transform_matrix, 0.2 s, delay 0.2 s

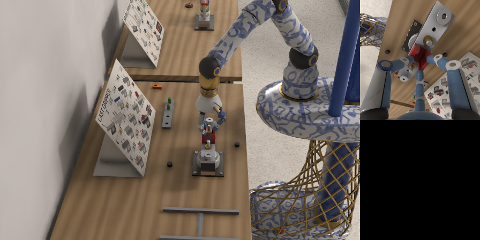R 426 321 1029, 1 0 -100, 100 1 1, 33, tips 0 -24 147, 22 12 147, -22 12 147. Base. Camera 408 1770 2142, 7 -80 -60, -100 -7 -2
matrix: -0.007 1.000 0.008 0.426 1.000 0.007 0.001 0.321 0.001 0.008 -1.000 1.029; gripper: 0.033; thumb: 0.000 -0.024 0.147; index: 0.022 0.012 0.147; middle: -0.022 0.012 0.147
base: 0.000 0.000 0.000

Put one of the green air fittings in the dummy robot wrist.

matrix: -0.007 1.000 0.010 0.425 1.000 0.007 0.001 0.321 0.001 0.010 -1.000 1.033; gripper: 0.035; thumb: 0.000 -0.026 0.146; index: 0.022 0.013 0.147; middle: -0.021 0.012 0.147
